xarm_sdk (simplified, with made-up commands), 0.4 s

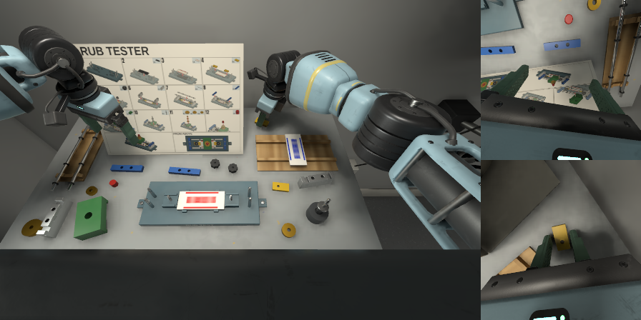R 674 -75 19, 9 18 -98, 89 -45 0, 33. L 519 328 120, 0 0 -100, 36 93 0, 110. Base. Head 0 56. Camera 169 0 514, 56 0 -83, 0 -100 0
right.set_servo_cartesian([674.4, -74.9, 18.6, -180.0, -11.6, 63.0])
right.set_gripper_position(255)
left.set_servo_cartesian([519.3, 327.8, 120.4, 179.9, 0.1, 159.0])
left.set_gripper_position(850)
base.move(0.0, 0.0, 0.0)
head.move(0.1, 55.9)

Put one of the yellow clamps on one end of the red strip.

right.set_servo_cartesian([673.9, -74.5, 18.2, -180.0, -11.6, 63.5])
right.set_gripper_position(124)
left.set_servo_cartesian([519.5, 327.6, 120.3, 179.9, 0.1, 159.0])
base.move(-0.1, 0.1, 0.0)
head.move(0.0, 55.9)
